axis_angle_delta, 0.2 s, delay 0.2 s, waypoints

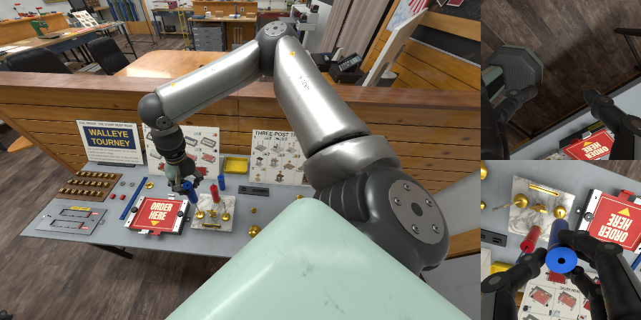R 476 -100 282, -1 2 -100, 40 92 2, 30, tips 0 -24 144, 23 5 146, 0 24 146, -23 1 146. L 421 423 223, 0 0 -100, 100 4 0, 56, tips 0 37 145, 23 -95 136, 0 -36 147, -23 -95 136. Base. Camera 116 -48 781, 51 -42 -75, -63 -77 0

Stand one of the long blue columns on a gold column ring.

right position: 0.0 0.0 -0.5; rotation: -0.99 -0.11 0.01 1.2; gripper: 1.5; thumb: 0.0 1.0 -0.4; index: 0.0 -0.4 -0.2; middle: 0.0 -0.9 -0.3; ring: 0.0 -0.2 -0.1
left position: 0.0 0.0 0.0; rotation: 0.99 -0.08 0.08 0.1; gripper: 5.6; thumb: 0.0 0.0 0.0; index: 0.0 -0.4 -0.4; middle: 0.0 0.1 0.0; ring: 0.0 -0.4 -0.4
base: 0.0 0.0 0.0
